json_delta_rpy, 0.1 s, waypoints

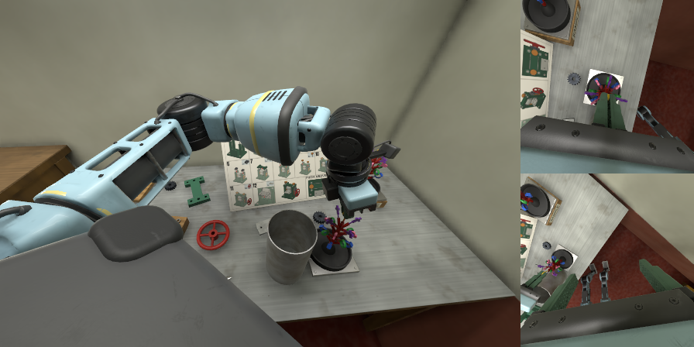R 535 -257 384, 0 0 -100, 0 -100 0, 110. L 486 31 195, 20 -24 -95, -76 -65 0, 2. Base. Head 36 41. Camera 173 50 521, 61 44 -66, 59 -81 0

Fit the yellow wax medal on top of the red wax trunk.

{"right": {"position": {"x": 0.0, "y": -0.8, "z": 0.0}, "rotation": {"roll": 0.0, "pitch": 0.1, "yaw": -0.2}}, "left": {"position": {"x": 0.1, "y": 0.1, "z": -2.0}, "grip": 0.00}, "base": {"forward": -0.1, "left": 0.0, "turn_left": 0.0}, "head": {"pan": -0.4, "tilt": -0.2}}
